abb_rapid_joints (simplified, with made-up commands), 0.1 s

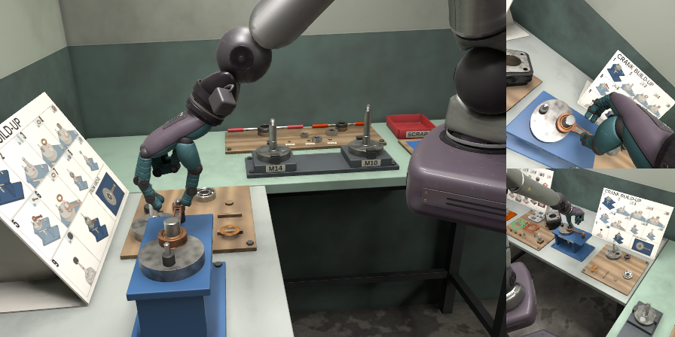R joints -67 29 -25 107 23 9 -7, 431 379 178, 1 2 -100, 83 56 2, 26, tips 15 26 124, 24 68 125, 7 67 125, -10 40 62, -21 39 56. Torso joints 710. Base. Camera -17 837 491, 50 -77 -40, -84 -53 -4
MoveAbsJ [-67.0,29.1,-25.4,107.2,23.4,9.0,-7.2], v10, fine, tool0;
g_MoveTo 26.3;
Set_thumb [15.2,26.0,124.1];
Set_index [23.7,67.7,125.3];
Set_middle [6.6,66.8,124.8];
Set_ring [-9.8,40.2,61.7];
Set_little [-21.5,39.1,56.1];
Set_torso [709.5];
Set_base [0.0,0.0,0.0];

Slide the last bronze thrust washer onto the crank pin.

MoveAbsJ [-67.6,28.9,-26.0,107.2,23.2,9.5,-6.9], v30, fine, tool0;
g_MoveTo 26.1;
Set_thumb [15.1,26.2,124.1];
Set_index [24.0,68.3,125.3];
Set_middle [6.6,66.7,125.0];
Set_ring [-9.8,40.2,64.0];
Set_little [-21.6,39.1,58.1];
